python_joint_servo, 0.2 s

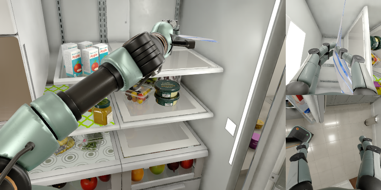R joints 41 124 94 -53 105 -124, 309 -499 1375, 40 5 -92, 58 -78 21, 126, tips 0 -75 146, 12 74 147, -12 74 147. L joints 37 142 114 -86 29 -128, 461 406 1565, 99 14 0, 0 -2 -100, 0, tips 0 12 146, 12 0 147, -12 -1 147. Torso joints 677. Camera -136 171 1696, 78 42 -46, 49 -87 4
right.servo_j([0.708, 2.160, 1.644, -0.917, 1.825, -2.164])
right.gripper.move(0.126)
right.move_thumb(0.000, -0.075, 0.146)
right.move_index(0.012, 0.074, 0.147)
right.move_middle(-0.012, 0.074, 0.147)
left.servo_j([0.651, 2.473, 1.987, -1.503, 0.500, -2.228])
left.gripper.move(0.000)
left.move_thumb(0.000, 0.012, 0.146)
left.move_index(0.012, 0.000, 0.147)
left.move_middle(-0.012, -0.001, 0.147)
torso.move(0.677)

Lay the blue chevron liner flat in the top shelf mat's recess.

left.servo_j([0.515, 2.466, 1.886, -1.511, 0.416, -2.254])
left.move_thumb(0.000, 0.000, 0.140)
left.move_index(0.012, 0.009, 0.142)
left.move_middle(-0.012, 0.009, 0.143)
